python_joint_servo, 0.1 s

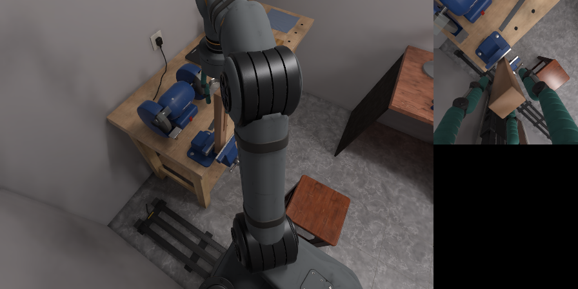R joints -81 35 27 72 -31 95 108, 378 439 1268, 6 0 -100, 100 0 6, 67. Torso joints 946. Base. Camera -4 206 1763, 42 27 -87, 55 -84 0
arm.servo_j([-1.419, 0.619, 0.469, 1.254, -0.544, 1.651, 1.883])
arm.gripper.move(0.067)
torso.move(0.946)
base.move(0.000, 0.000, 0.000)

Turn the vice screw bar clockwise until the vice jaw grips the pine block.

arm.servo_j([-1.338, 0.517, 0.453, 1.121, -0.632, 1.859, 1.802])
arm.gripper.move(0.070)
